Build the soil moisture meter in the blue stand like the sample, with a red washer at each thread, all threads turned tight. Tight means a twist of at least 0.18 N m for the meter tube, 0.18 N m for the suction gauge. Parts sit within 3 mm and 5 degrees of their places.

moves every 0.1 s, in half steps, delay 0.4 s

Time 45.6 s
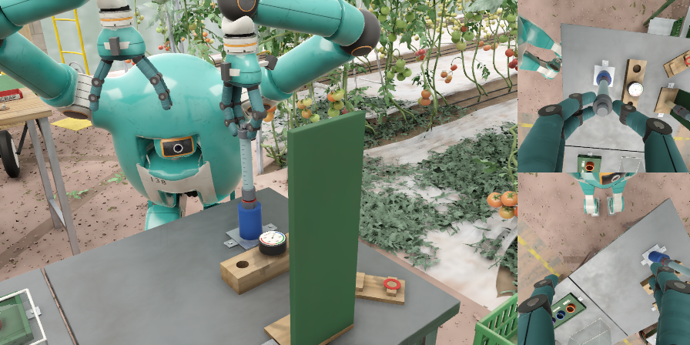C524 R434562477500600501600500500126t500425646i512574647m488574647e363525486 L492572464500600500557500418022t500520646i512481647m488481647e552536502

L500500500500610500500t500484493e500508493
L500500500500608500500
L500500500501608502500
L500500500501610502500
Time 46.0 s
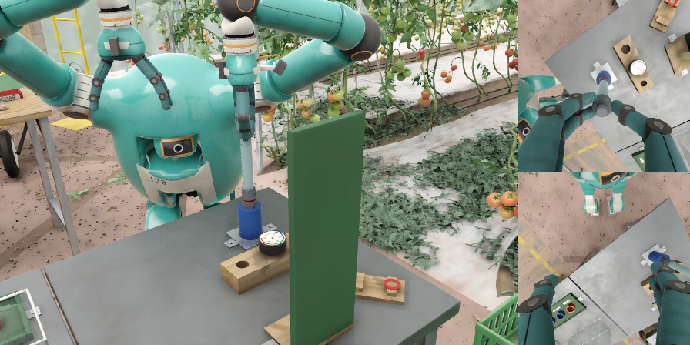C524 R434562477500600501600500500126t500425646i512574647m488574647e363525486 L492572464500600500490500401019t500518645i512482647m488482646e552538501

L500500500500610500500e500508493
L500500500500610500500
L498500501501610502500
L500500500500610503500e500512493
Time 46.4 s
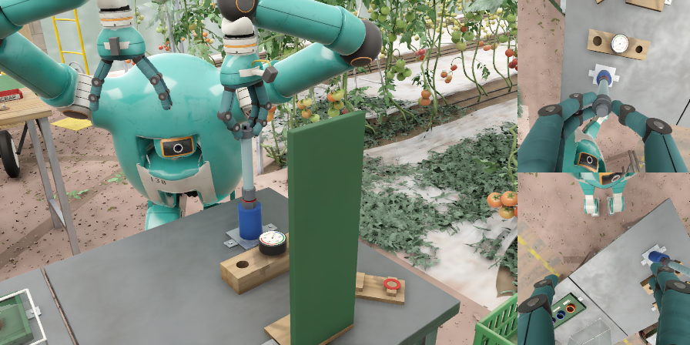C524 R434562477500600501600500500126t500425646i512574647m488574647e363525486 L492572464500600500421500439019t500518645i512482646m488482646e552541499

L500500500498610501500
L500500500500610500500e500500500
L500500500500608500500
L500500500501608502500e500500500
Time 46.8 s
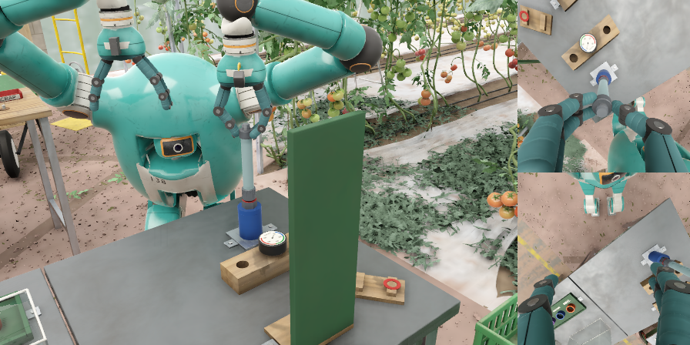C524 R434562477500600501600500500126t500425646i512574647m488574647e363524486 L492572464500600501401500517019t500518645i512482646m488482646e552543496

L500500500501610502500e501494504
L500500500500610503500
L500500500501608502500e500506497
L500500500500610500500e498498501
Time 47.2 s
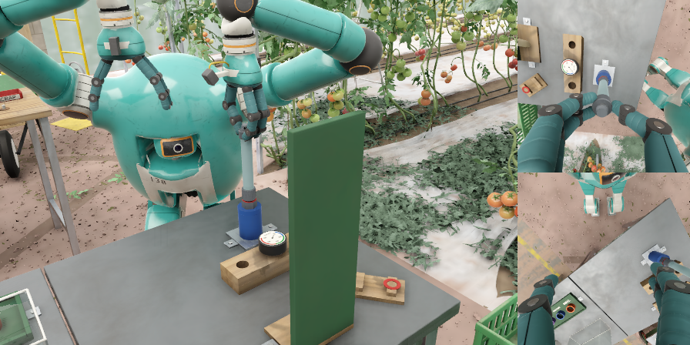C524 R434562477500600501600500500126t500425646i512574647m488574647e363524486 L492572464501600500445500584019t500518645i512482646m488482646e552544496

L500500500500610500500
L500500500500602500500e499504496
L500500500501564502500
L500500500500524500500
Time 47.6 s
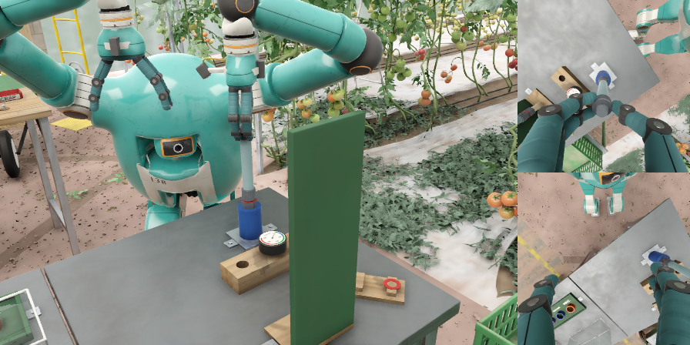C524 R434563477500600501600500500126t500425646i512574647m488574647e363525486 L492573464500600500524500597019t500518645i512482646m488482646e552545496

L500500500500504500500
hold
Lt500488496i500510497m500510497
Lt500496499i500503499m500503499
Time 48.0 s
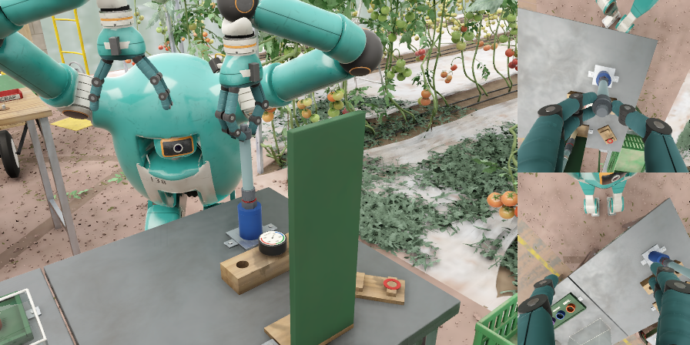C524 R434562477500600501600500500126t500425646i512574647m488574647e363524486 L492573464500600500574500567019t500518645i512482646m488482646e552545496

L500500500500498500500t500501500i500499500m500499500
L500500500500494500500t500502500i500498500m500498500
L500500500500482500500t500503500i500497500m500497500
L500500500500444500500t500504500i500496500m500496500
L500500500500406500500t500506500i500494500m500494500
L500500500502388499500e500486510
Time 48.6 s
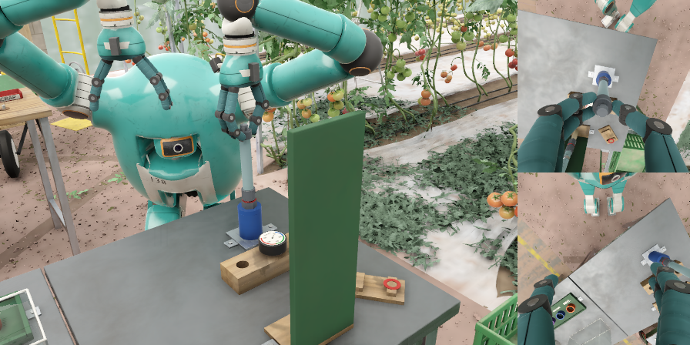C524 R434562477500600501600500500126t500425646i512574647m488574647e363524486 L492572464500600500574500567021t500519646i512481647m488481646e552545495

L500500500502386499500
L500500500499386498500
L500500500499384498500e501486512
L500500500500384500500
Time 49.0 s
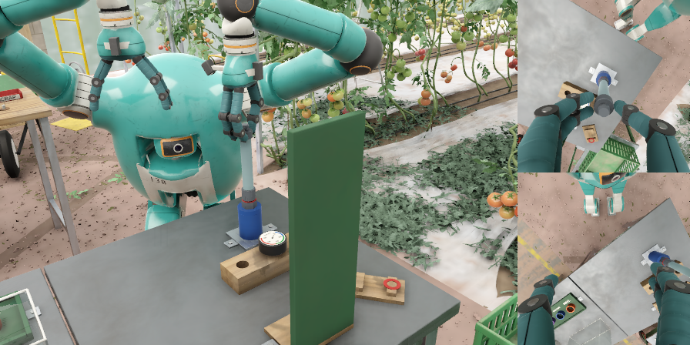C524 R434562477500600501600500500126t500425646i512574647m488574647e363524486 L492573464500600500542500591030t500524646i512477647m488477647e552544496

L500498500500384500500
L500500500499384498500e500486510
L500500500499382498500
L500500500500382500500
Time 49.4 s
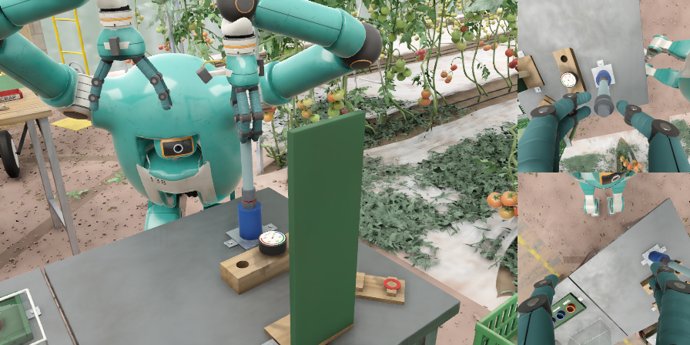C524 R434562477500600501600500500126t500425646i512574647m488574647e363525486 L492573464500600500469500595036t500527646i512474647m488474647e552541498

L500500500500386500500e500488510
L500500500500384500500
L500498500499384498500
L500500500500384497500
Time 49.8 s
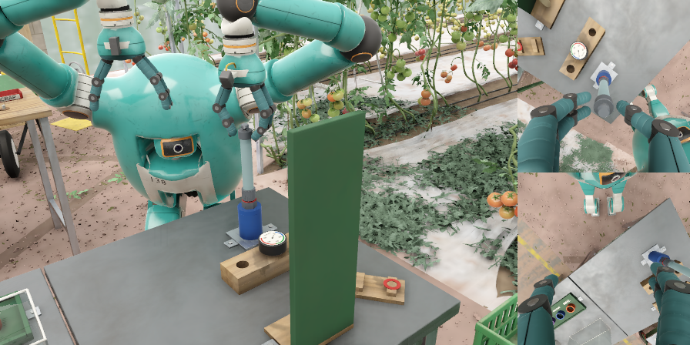C524 R434562477500600501600500500126t500425646i512574647m488574647e363525486 L492572464500600500403500526036t500527646i512474647m488474647e552539500

L500500500500386500500
L500500500500386500500
L500500500500384500500e500500500
L500500500500384500500
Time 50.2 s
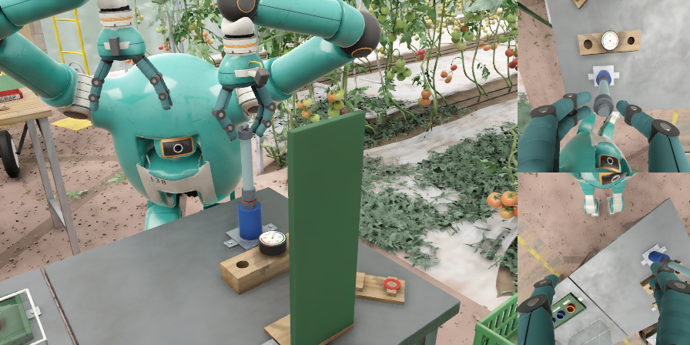C524 R434562477500600501600500500126t500425646i512574647m488574647e363525486 L492572464500600500418500443036t500527646i512474647m488474647e551536502

L502500499499384498500
L500500500499384498500e500502497
L500500500500386500500
L500502500500386500500
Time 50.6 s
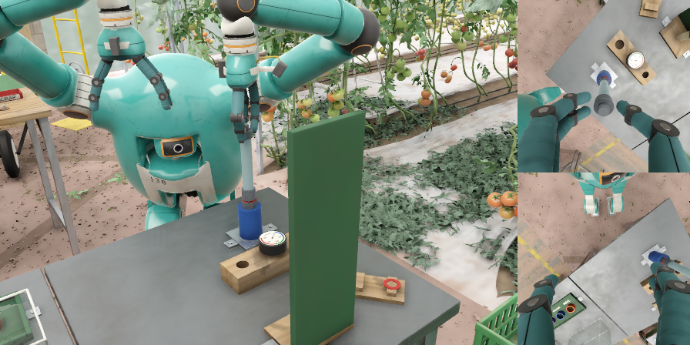C524 R434562477500600501600500500126t500425646i512574647m488574647e363525486 L491572464500600500490500400036t500527646i512474647m488474647e551536502

L500500500500384500500e499502498
L500500500500384500500
L500500500500392500500
L500498500500432500500
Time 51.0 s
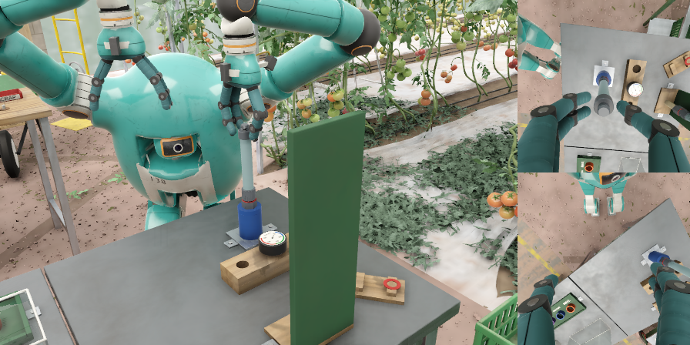C524 R434562477500600501600500500126t500425646i512574647m488574647e363524486 L492573464500600500569500428036t500527646i512474647m488474647e551536502

hold
L500500500500496500500
hold
hold
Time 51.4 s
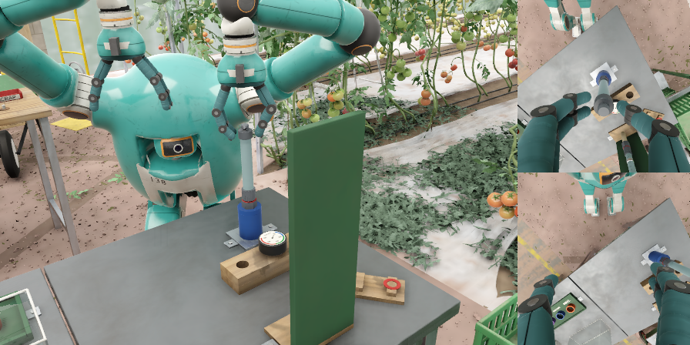C524 R434562477500600501600500500126t500425646i512574647m488574647e363525486 L492573464500600500600500495036t500527646i512474647m488474647e551535503

L500500500500502500500t500495500i500505500m500504500
Lm500505500
L500500500500504500500t500495500i500505500m500505500
L500500500500504500500t500495500i500505500m500505500
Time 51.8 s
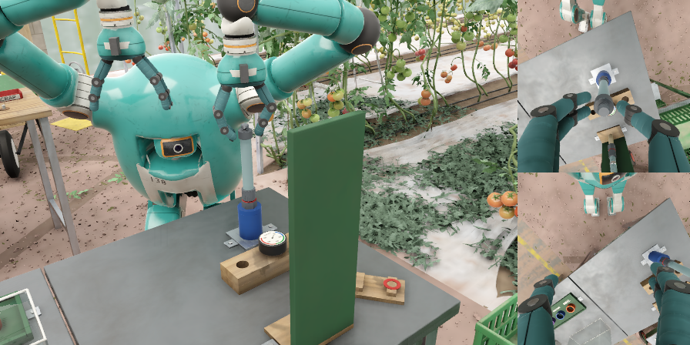C524 R434562477500600501600500500126t500425646i512574647m488574647e363525486 L492573464500600500599500516036t500527646i512474647m488474647e551535503

L500500500500506500500t500495500i500505500m500505500
L500500500500514500500t500495500i500505500m500505500
L500500500500528500500t500500499i500501500m500502500
L500500500500544500500t500490496i500508497m500507498e500500500
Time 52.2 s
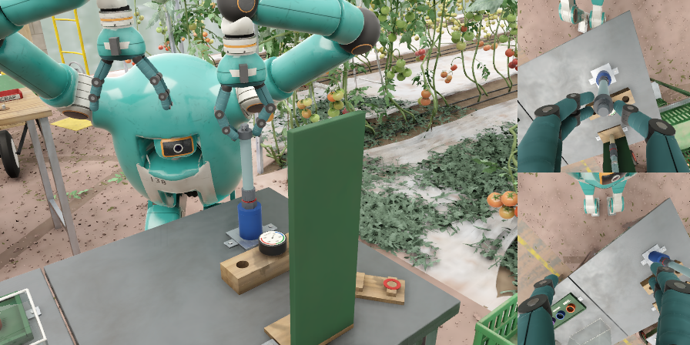C524 R434562477500600501600500500126t500425646i512574647m488574647e363525486 L492572464500600500599500513026t500522646i512479647m488479647e551535503

L500502500500572500500t500480491i500515494m500514495
L500500500500598500500t500472487i500521491m500519492
L500500500501612502500t500474487
L500500500501612502500i500521491m500519492e500508493
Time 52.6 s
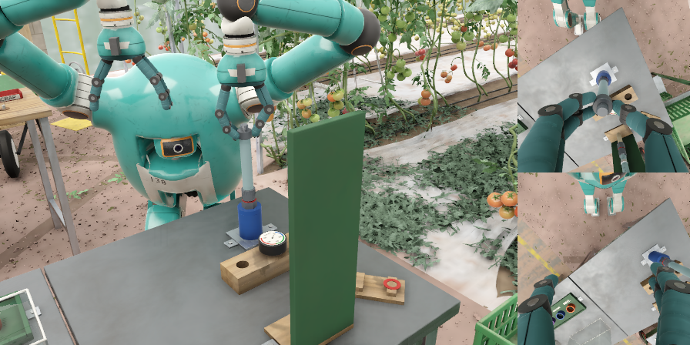C524 R434562477500600501600500500126t500425646i512574647m488574647e363525486 L492572464500600500600500498022t500520646i512481647m488481647e551536502

L500500500500614500500t500475488
L498500501500614500500
L500500500500614500500
L500500500500614500500e500508493
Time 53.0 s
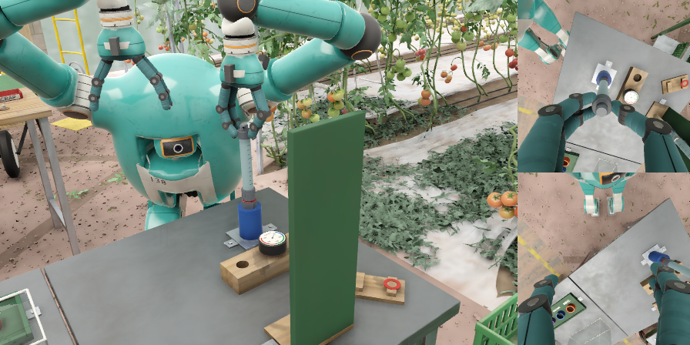C524 R434562477500600501600500500126t500425646i512574647m488574647e363525486 L492573464500600500573500432018t500517645i512482647m488483646e552538501

L500500500500614500500
L500500500500614500500
L500500500501614502500e501514492
L498500501501614502500
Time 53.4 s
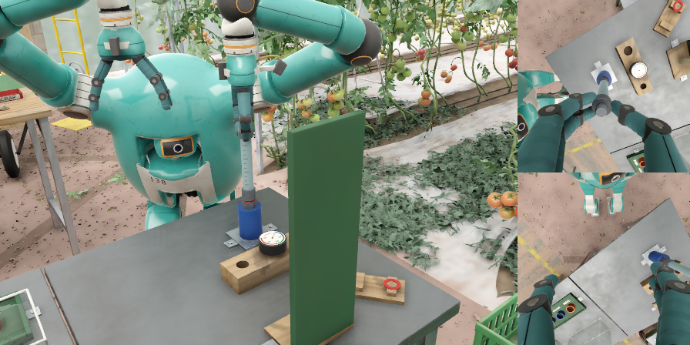C524 R434562477500600501600500500126t500425646i512574647m488574647e363525486 L492573464500600500497500400018t500517645i512482647m488483646e552540499

L498500501500616503500
L500500500498614501500e500510493
L500500500500612500500e502498503
L500500500500612500500
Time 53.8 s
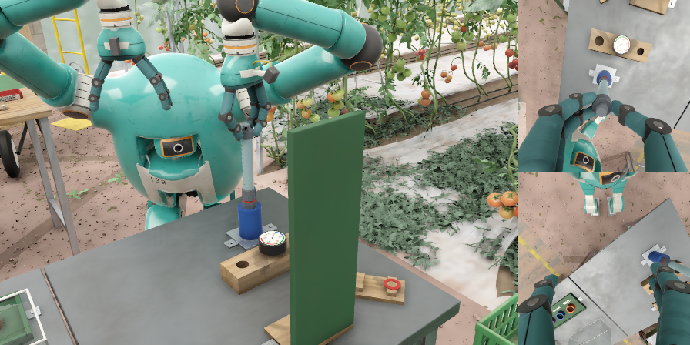C524 R434563477500600501600500500126t500425646i512574647m488574647e363525486 L492573464500600501423501436018t500517645i512482647m488483646e552543497

L500500500501598502500e499506496
L500500500501580502500
L500500500500562500500e502494506
L500500500500550500500
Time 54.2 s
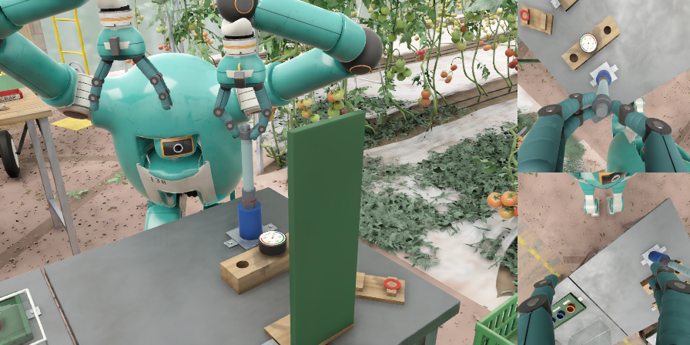C524 R434562477500600501600500500126t500425646i512574647m488574647e363524486 L492573464500600500401500516018t500517645i512482646m488483646e552544496

L500500500500546500500e501494504
L500500500501544502500
L500500500501544502500
L500500500500544500500
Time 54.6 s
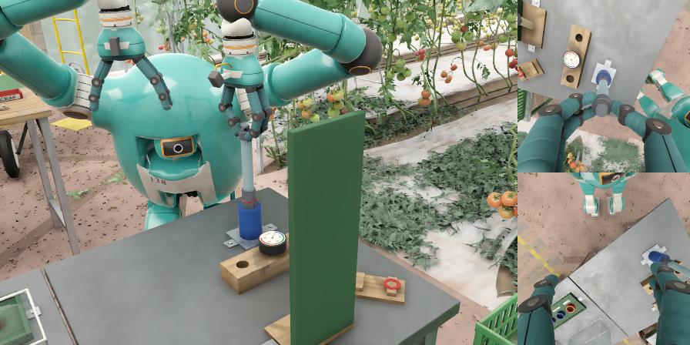C524 R434562477500600501600500500126t500425646i512574647m488574647e363525486 L492573464501600500422500563018t500517645i512482646m488483646e551545496

L500500500498544501500
L500500500500542500500e502494506
L500500500500532500500
L500500500501522502500
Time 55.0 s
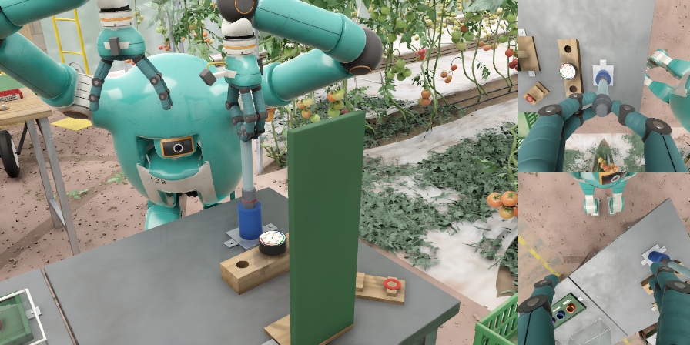C524 R434562477500600501600500500126t500425646i512574647m488574647e363525486 L492573464501600500451500587018t500517645i512482646m488483646e552544496

L500500500501516502500
L500500500499496498500
L500500500499490498500
hold
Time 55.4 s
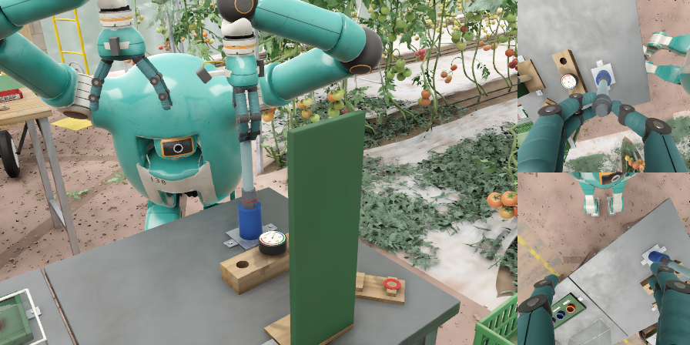C524 R434562477500600501600500500126t500425646i512574647m488574647e363525486 L492573464500600500476500597018t500517645i512482646m488483646e552544496

L500500500
hold
Lt500484493i500519494m500517494
Lt500492499i500505500m500504500
